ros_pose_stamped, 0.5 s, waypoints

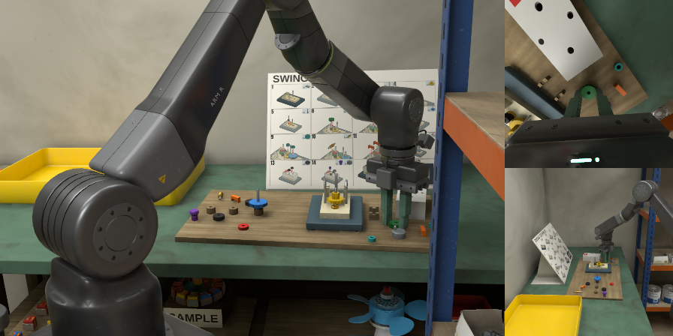R 648 -128 27, 0 0 -100, -14 -99 0, 26. Base. Camera -322 -582 467, 73 61 -30, 63 -77 -4
pose: {position: {x: 0.6476, y: -0.1283, z: 0.0271}, orientation: {x: 0.998, y: -0.069, z: 0.000, w: 0.001}}
gripper: {position: 0.0263}
base: {forward: 0.0000, left: 0.0000, turn_left: 0.000}

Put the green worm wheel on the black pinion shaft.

pose: {position: {x: 0.6477, y: -0.0956, z: 0.0916}, orientation: {x: 1.000, y: 0.008, z: -0.001, w: 0.001}}
gripper: {position: 0.0003}
base: {forward: -0.0001, left: 0.0001, turn_left: 0.000}
